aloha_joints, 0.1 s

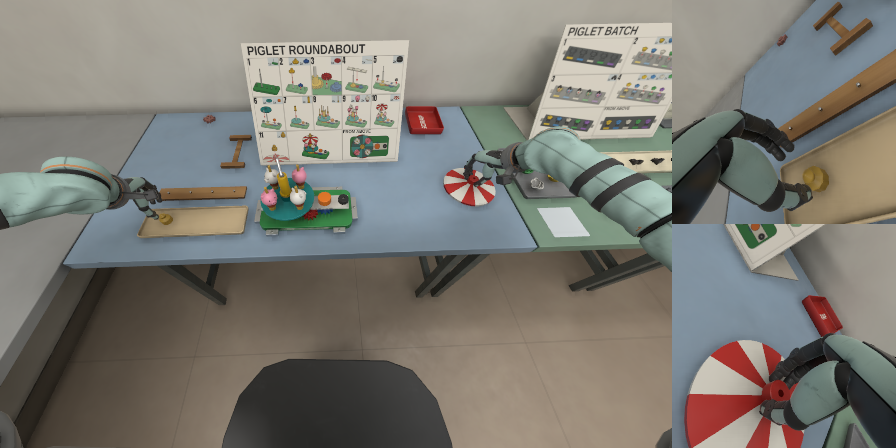R joints 56 64 -46 74 91 -53 9, 637 -365 34, 3 -4 -100, 93 37 1, 18, tips 13 23 104, 20 52 105, 5 54 105. L joints 67 95 -78 112 64 -58 95, 506 440 63, -1 3 -100, -92 -39 0, 36, tips 12 -15 105, 20 -64 105, 5 -64 105. Torso joints 193. Base. Head 1 46. Camera 169 2 518, 54 1 -84, 2 -100 0
[1.164, 1.665, -1.362, 1.952, 1.111, -1.016, 1.653, 0.45, 0.012, -0.015, 0.105, 0.020, -0.064, 0.105, 0.005, -0.064, 0.105, 0.971, 1.124, -0.811, 1.296, 1.582, -0.925, 0.163, 0.22, 0.013, 0.023, 0.104, 0.020, 0.052, 0.105, 0.005, 0.054, 0.105, 0.193, 0.000, 0.000, 0.000, 0.017, 0.803]

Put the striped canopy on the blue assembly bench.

[1.199, 1.638, -1.337, 2.026, 1.141, -1.108, 1.686, 0.63, 0.012, -0.007, 0.105, 0.020, -0.071, 0.105, 0.005, -0.071, 0.105, 0.970, 1.122, -0.812, 1.293, 1.582, -0.925, 0.160, 0.20, 0.013, 0.022, 0.104, 0.020, 0.053, 0.105, 0.006, 0.055, 0.105, 0.193, 0.000, 0.000, 0.000, 0.017, 0.803]
